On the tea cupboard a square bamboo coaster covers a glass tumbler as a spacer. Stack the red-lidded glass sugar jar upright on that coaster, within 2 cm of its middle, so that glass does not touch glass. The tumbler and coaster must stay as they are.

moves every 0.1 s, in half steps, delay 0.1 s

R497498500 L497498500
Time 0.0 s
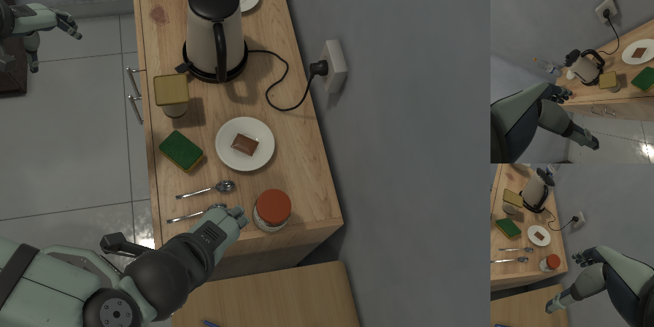C568 R496656280499600500562501578080t513490603i518589604m503590605r489590602e424581267 L423657366500600500438500422081t513510603i518411604m503411605r489410602e343586340

Rt500499500i500502500
Rt500493497i500508496m500505498r500502499
Rt499487493i500514492m500512493r500508496 L497500497
Rt500482488i500521486m500517488r500515490
Rt500485489i500515489r500516489
Rt501491492i500511491m500510492r500510492
Ri500507493r500508494
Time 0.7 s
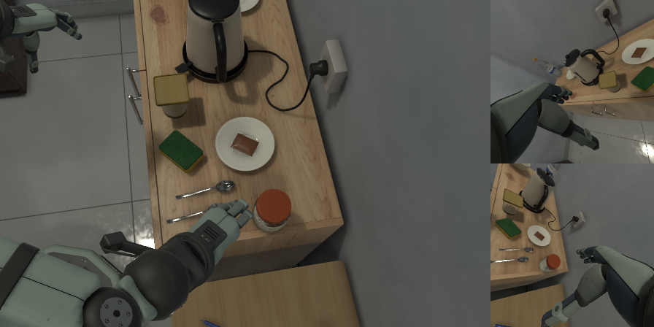C568 R496656280499600500562501578080t513472593i518606595m503606594r489606592e424581267 L423657366500600500438500422081t513510603i518411604m503411605r489410602e343586340

Ri500506494
Ri500504495
R500502497i500503496
R508510497506502503500i501502496
R520522496512506508500
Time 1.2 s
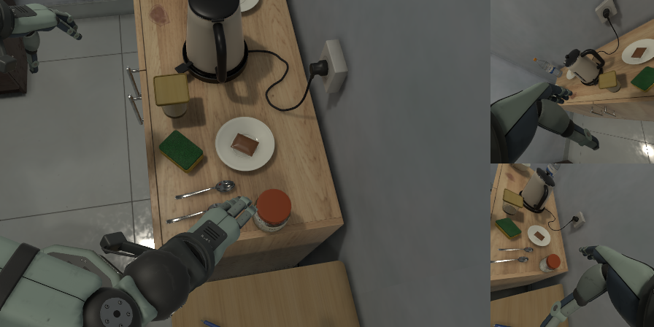C568 R496657279499600500562500578080t513469589i517610592m503610591r489611588e426581266 L423657366500600500438500422081t513510603i518411604m503411605r489410602e343586340

R534540496519510512500
R544554494523512516500i500499500
R551562495526514519500
R552566497528516520500 L499498499
R551568498529516519500
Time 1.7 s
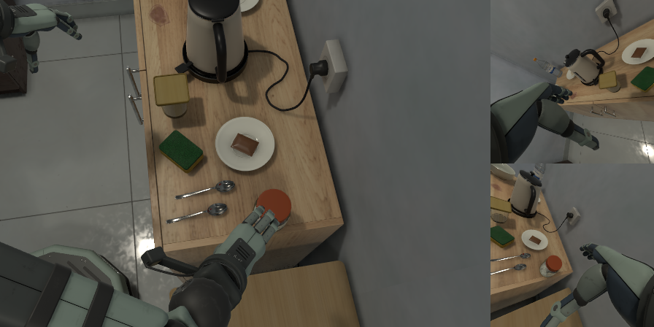C568 R506668279487598518569496572080t513469589i518611589m503610591r489611588e443586258 L423657366500600500438500422081t513510603i518411604m503411605r489410602e343586340

R550566500529516519500
R548566501529516522500
R547566503529516522500
R547568505529516519500
R546570507529516519500
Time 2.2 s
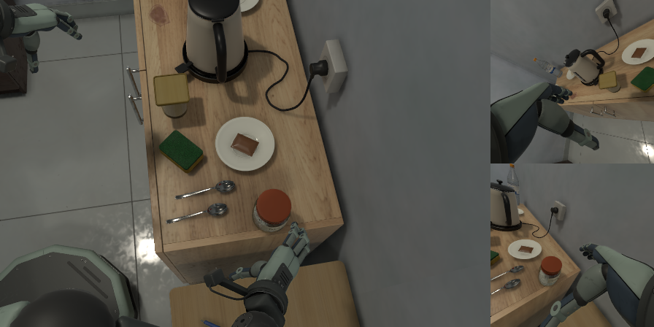C568 R521688281473583548581493558080t513469589i518610590m503610591r489611588e470608241 L423657365500600500438500422081t513510603i518411604m503411605r489410602e343586340

R544570508529514519500
R543570510529514519500
R539572514528516520500
R533570520528516520500
R522562526526516519500
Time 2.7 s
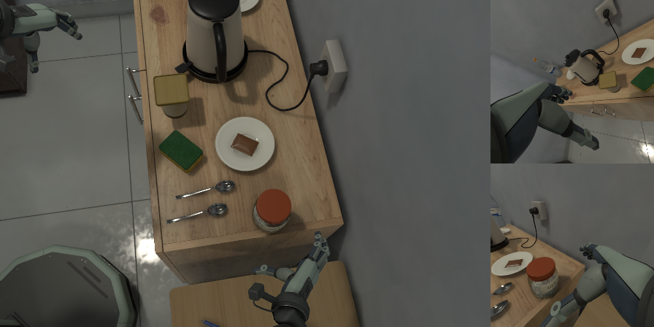C568 R532705284468564570589495545080t513469589i518610590m503610591r489611588e480633231 L423657365500600500438500422081t513510603i518411604m503411605r489410602e343586340

R510552531522514515500
R495534531517510511500
R488520527510506507500
R491508516506502503500
hold
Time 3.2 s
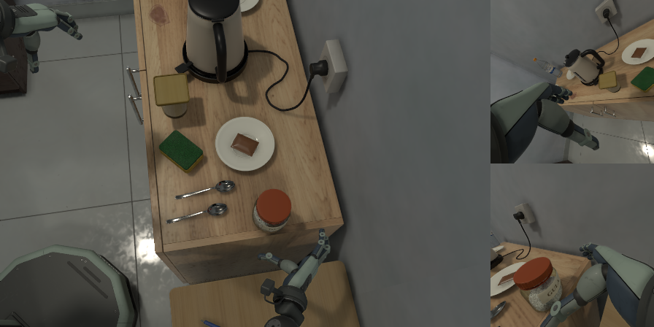C568 R536717291469546583594500535080t513469589i518610590m503610591r489611588e480653230 L423657366500600500438500422081t513510603i518411604m503411605r489410602e343586340

R494498500500500500500
hold
hold
hold
hold
R494494500
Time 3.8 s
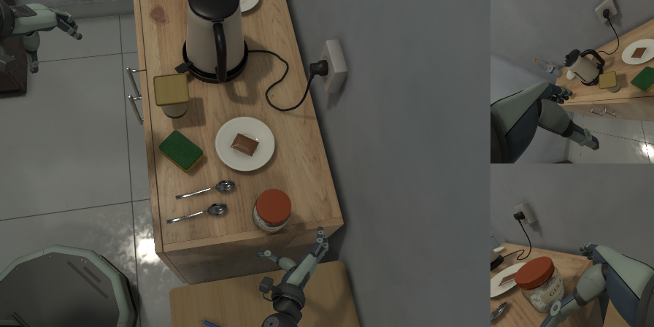C568 R535717292469545584594500535080t513469589i518610590m503610591r489611588e480654231 L423657366500600500438500422081t513510603i518411604m503411605r489410602e343586340

R493492502
R494494500
hold
hold
R491504513t500502502i500496503m500497502r500496503
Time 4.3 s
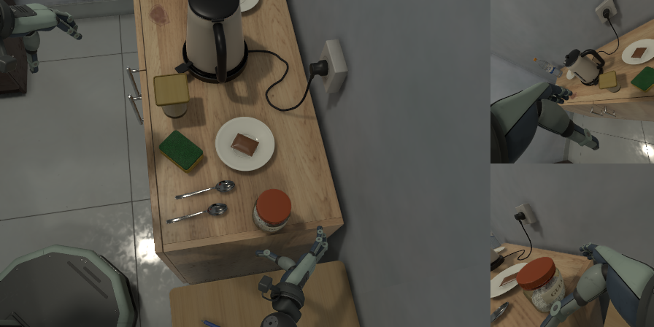C568 R535717292469545584594500535080t513469589i518610590m503610591r489611588e480653231 L423657366500600500438500422081t513510603i518411604m503411605r489410602e343586340

R484512529t500505504i500494505m500495504r500494504
R478520547r500494504
R475524556i500494504m500496504r500495504
R475524556t500502502i500495504m500495504r500496503
R479520546i500497502r500497503
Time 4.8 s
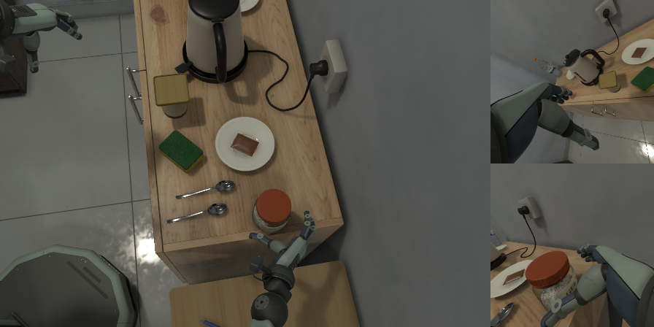C568 R530723304469545584594500535080t513474594i518602596m503604597r489603594e480655238 L423657366500600500438500422081t513510603i518411604m503411605r489410602e343586340

R483514533t499502502
R488508522t499503502r500499501
R492502512t500501500i500498501m500499500
Rt500506503i500495502m500497501
Rt500501501i499500500m501500500
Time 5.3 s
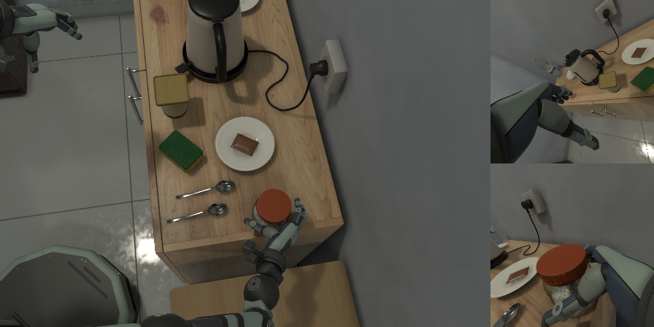C568 R528725309469545584594500535080t513477596i518599598m503600598r489602595e480657242 L423657365500600500438500422081t513510603i518411604m503411605r489410602e343586340

Rt500505503i500498501m500499501
Rt500499500i500503499m500501500
hold
hold
R499496499t500499499
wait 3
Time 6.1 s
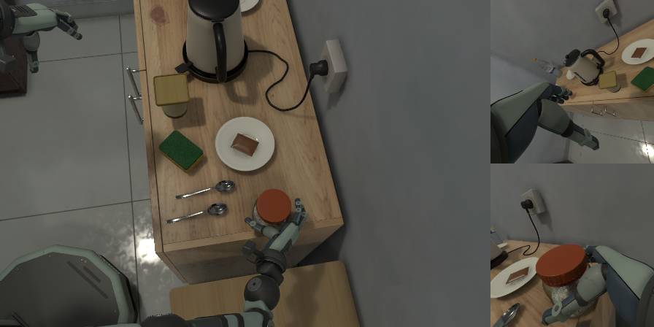C568 R528725309469545584594500535080t513479597i518601597m503601599r489602595e479657242 L423657366500600500438500422081t513510603i518411604m503411605r489410602e343586340

Rt500503502i500495503m500497502r500496503
Rt500504503i500494504m500495503r500494504
Ri500494503m500495503r500494504
Rt500503502i500494504m500495503r500493503
Ri500494503m500496503r500494503
Rt500502501i500494503m500496503r500494502
